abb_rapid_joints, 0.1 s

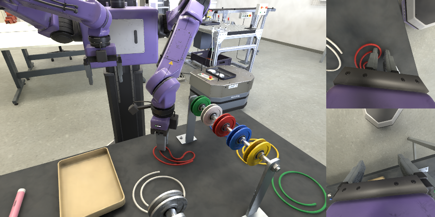R joints 131 36 66 127 93 87 -126, 349 -82 965, 0 0 -100, 0 100 0, 94. L joints 116 2 33 74 -22 -62 118, 571 76 813, 0 0 -100, -88 48 0, 20. Torso joints 685. Camera 1030 -42 1242, -82 21 -52, 25 97 1
T_ROB_R: MoveAbsJ [131.4,36.5,65.6,127.4,92.5,87.3,-125.9], vmax, fine, tool0;
T_ROB_R: g_MoveTo 94.0;
T_ROB_L: MoveAbsJ [115.7,2.1,32.7,73.9,-22.0,-62.2,117.7], vmax, fine, tool0;
T_ROB_L: g_MoveTo 20.1;
Set_torso [685.1];

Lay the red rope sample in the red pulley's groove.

T_ROB_L: MoveAbsJ [115.7,2.2,32.7,74.1,-22.0,-62.1,117.6], vmax, fine, tool0;
T_ROB_L: g_MoveTo 0.1;
